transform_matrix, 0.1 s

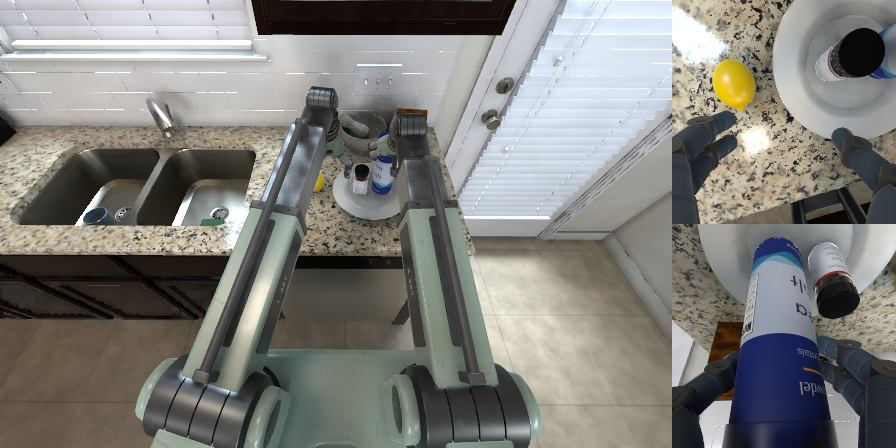R 684 -149 185, 62 1 -79, -2 100 0, 59, tips 0 -43 145, 12 34 147, -12 33 147. L 652 18 150, 16 -6 -98, -36 -93 0, 84, tips 0 51 146, 12 -50 147, -12 -50 146. Camera 33 1 727, 58 0 -81, 1 -100 0
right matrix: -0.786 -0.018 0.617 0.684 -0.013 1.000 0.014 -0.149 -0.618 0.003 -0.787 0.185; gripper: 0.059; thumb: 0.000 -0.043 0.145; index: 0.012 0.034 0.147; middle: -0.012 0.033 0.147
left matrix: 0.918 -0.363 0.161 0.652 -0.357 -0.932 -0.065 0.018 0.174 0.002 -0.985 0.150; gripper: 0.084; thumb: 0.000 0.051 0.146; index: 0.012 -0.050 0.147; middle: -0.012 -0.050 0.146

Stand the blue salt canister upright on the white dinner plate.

right matrix: -0.786 -0.032 0.617 0.685 -0.022 0.999 0.023 -0.143 -0.617 0.005 -0.787 0.162; gripper: 0.044; thumb: 0.000 -0.032 0.144; index: 0.012 0.025 0.146; middle: -0.012 0.026 0.145
left matrix: 0.918 -0.363 0.159 0.651 -0.357 -0.932 -0.061 0.042 0.170 -0.001 -0.985 0.155; gripper: 0.085; thumb: 0.000 0.052 0.145; index: 0.012 -0.051 0.147
